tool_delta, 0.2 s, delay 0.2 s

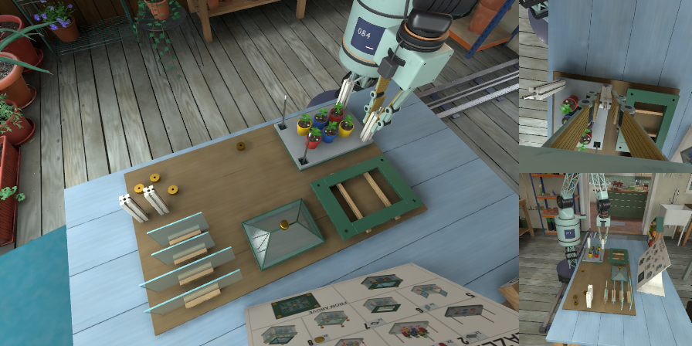R 319 565 501, 0 100 0, 40 0 -92, 23. Base. Camera 680, -1 86 50, 100 1 0

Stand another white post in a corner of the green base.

R500500500500500500516 B500500500
